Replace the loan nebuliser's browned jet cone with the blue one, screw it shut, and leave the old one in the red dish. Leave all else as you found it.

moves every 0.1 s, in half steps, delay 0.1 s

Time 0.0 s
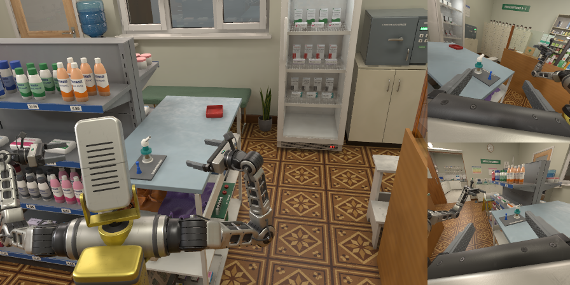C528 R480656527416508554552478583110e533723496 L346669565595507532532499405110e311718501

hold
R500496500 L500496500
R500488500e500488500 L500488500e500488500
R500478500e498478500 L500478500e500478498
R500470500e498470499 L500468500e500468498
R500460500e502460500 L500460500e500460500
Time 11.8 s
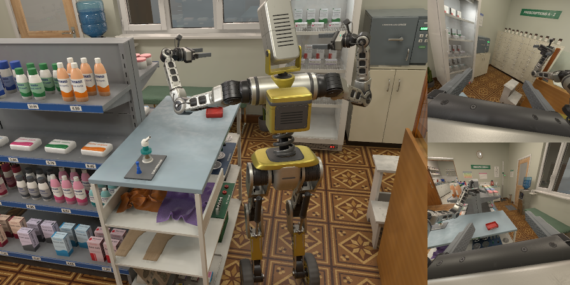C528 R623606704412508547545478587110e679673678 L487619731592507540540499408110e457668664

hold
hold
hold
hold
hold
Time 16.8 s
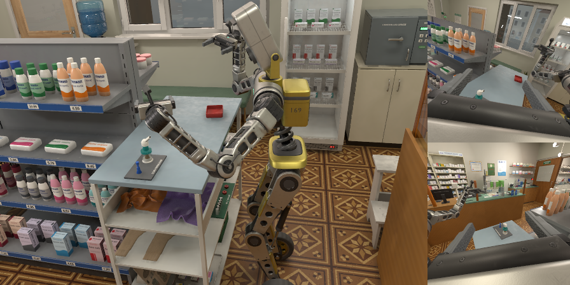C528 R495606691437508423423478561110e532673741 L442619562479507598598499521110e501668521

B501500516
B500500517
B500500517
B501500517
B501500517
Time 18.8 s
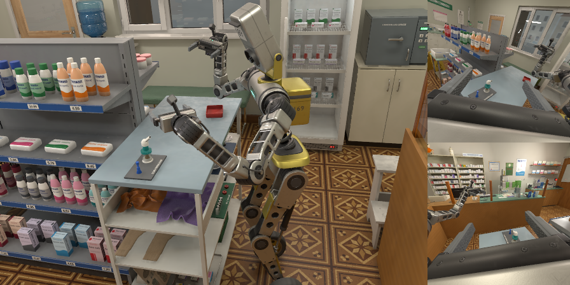C528 R481606674455508411412478542110e506673730 L458619536458507590591499542110e525668509

B500500504
hold
hold
hold
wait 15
B499500504
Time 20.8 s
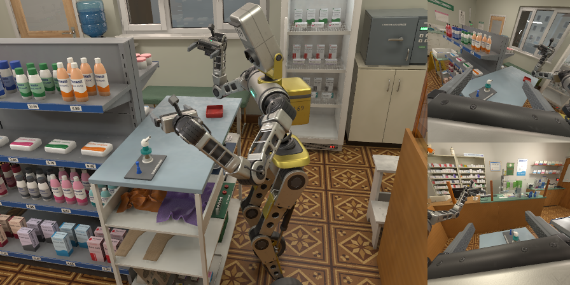C528 R481606673456508411412478541110e505673729 L458619535457507590590499543110e526668508

B497500517
B493500535
L503500497 B489500550
R501500498 B488499556
B489499554
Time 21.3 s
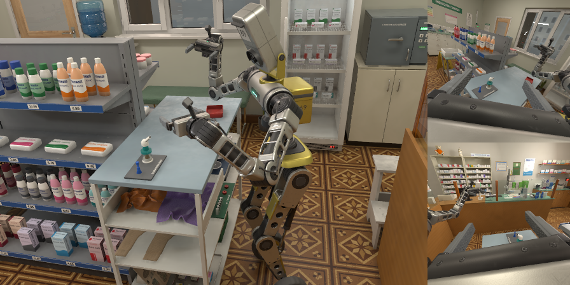C528 R479606665465508407408478533110e498673723 L470619526449507586586499551110e540668505

R498500500 L498500500 B491499544
B494500527
hold
R499500502 L497500503
hold
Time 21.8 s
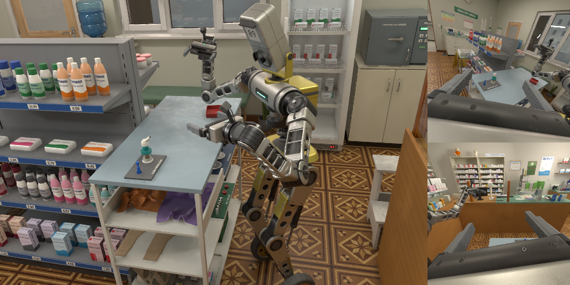C528 R479606653478508403405478520110e489673714 L489619514438507578578499563110e561668504

R500500502
hold
L500500500
hold
hold
R491508496501506494473 L489514515500498498485
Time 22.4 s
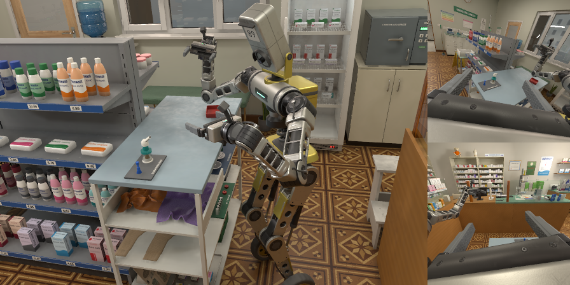C528 R479606654477508403405478521110e489673714 L488619515438507578578499562110e560668504

R479516489503514487500 L477532534497496497500
R465528482505522478500 L463548552495494495500
R453538476507530470500 L456558564495494495500
R444546472508536465500 L453564569495494495500
R442550471508540463500 L453564569494494493500
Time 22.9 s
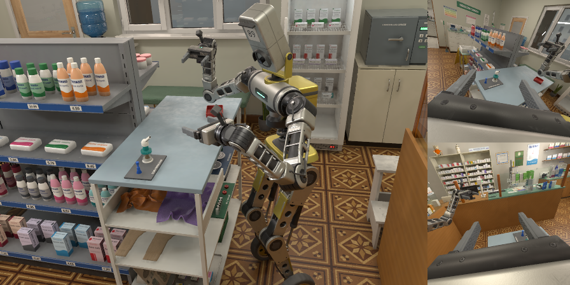C528 R471612650464516408407492535083e492673718 L481629525435512575576498565095e561674507

R442552471509540459500e500464525 L453564569494492493500
R442552471509540459500e489452515 L453564569494492493500
R440552471509542461500e478450501 L453564569495492495500e486532528
R442554471509542461500e462458478 L455564568495492495500e485532530
R444554472509542459500 L452564567494494493500
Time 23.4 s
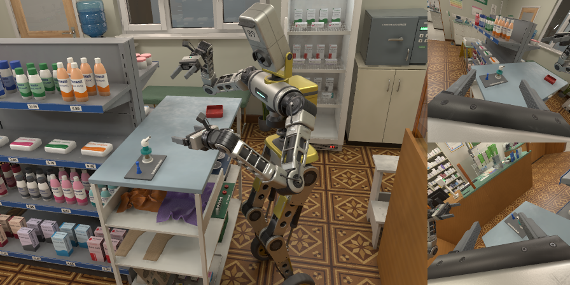C528 R455626642443541428429520567083e491662723 L468647545431519570571498570095e559684513

R444552472509542459500 L452562567494494493500
R446552472509540459500 L453562569494492493500
R450552471509540461500e458478436 L455564568494492493500
R450554471509540461500e465462449 L455564568495492495500
R450554471509540461500e471452457 L455564568494492493500
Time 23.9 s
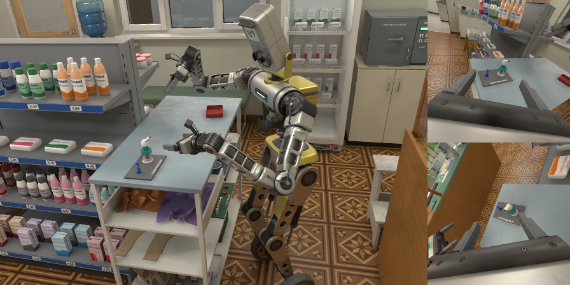C528 R440641634442569456471533590083e478655708 L455664564428527564566498575095e553690522

R450558471509542459500e474456451 L453564569494492493500
R452560470509540459500e476460442 L452562567495492495500
R454564470509540461500e480466441 L454566566494492493500
R454566470507540461500e482476432 L455564568494494493500
R456566469505538462500 L453562569494494493500
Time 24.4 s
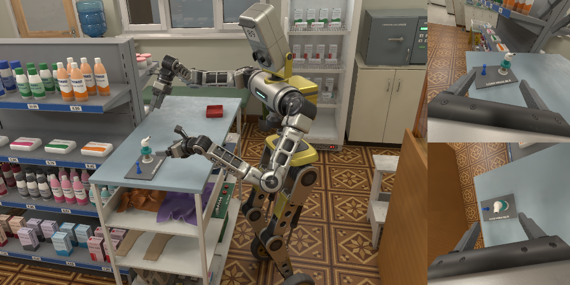C528 R426657627461591483520526594083e471644694 L442682583425535557560498580095e545695535

R460562470506536464500 L452562567494492493500
R467556473507532470500 L454562566494492493500
R472548476506526474500 L458560564495492495500
R476540479503522479500 L464552556495494495500
R480532484502518483500 L469544544497494495500
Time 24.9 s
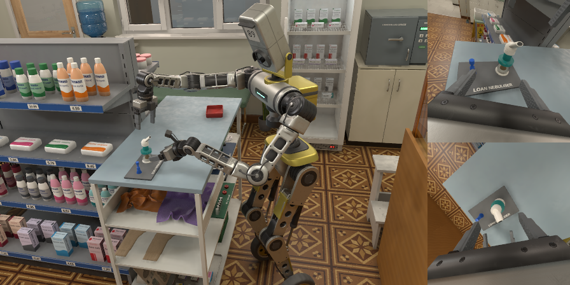C528 R416673620489599498555508583083e468641671 L429699602424542550555499584095e536697551

R485524489501512487500 L477530532497496497500
R492516492500508492500 L485520522498498499500
L492510510
hold
R498500500500500500500
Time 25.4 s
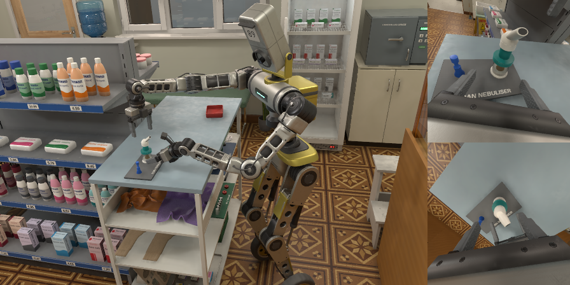C528 R412679617500600500565500576083e470638658 L424707610424545547552500585095e532696559

hold
hold
hold
hold
R502520500500500500493 L493502506503500505485
R504540501 L486502511507498511500
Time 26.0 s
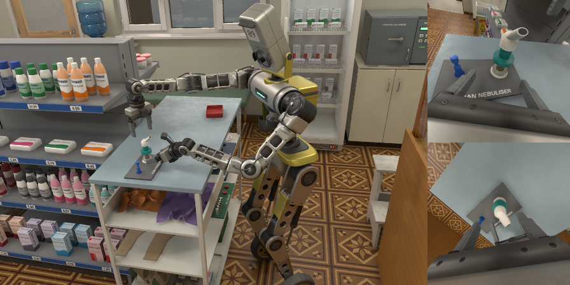C528 R412679617500600500565500576083e470638657 L424707610424545547552500585095e532696559

R504554501 L481504515510500514500
R504556501 L479504515510500514500
R502554500 L477506514507498511500
R500548500 L475506516504498507500
R500542500 L473508517503500505500
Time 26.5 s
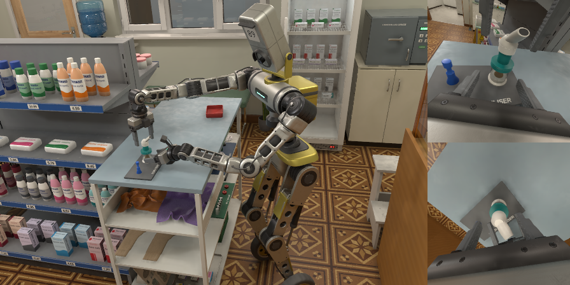C528 R413692617500600500565500576076e470646661 L418708614419533549552500586080e531695563

R500538500 L475510514
R500530500 L478512513
R500524500 L482508512
R500518500 L485506508
R500514500 L489506505
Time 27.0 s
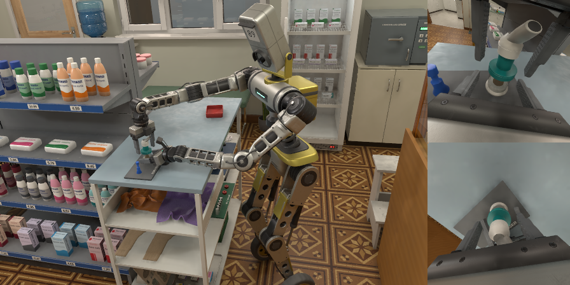C528 R413701617500600500565500576076e470651661 L412710618419531549552500586080e525690566

hold
hold
hold
R500500500500500500464 L500500500500500500460
L500500500500500500460
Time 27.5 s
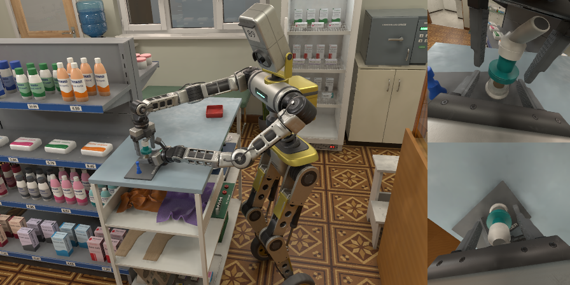C528 R413703617500600500565500576076e470651661 L411711618419531549552500586080e523688567

L500500500500500500460
L500500500500500500486
hold
hold
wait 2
R500500500500462500500
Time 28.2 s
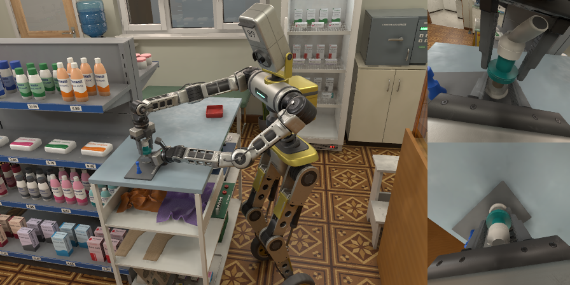C528 R413703617500600500565500576051e470651661 L411711618419531549552500586043e523688567

R500500500500424500500
R502500500500404500500
R502500500500394500500
R502500500500390500500
R500500500500390500500
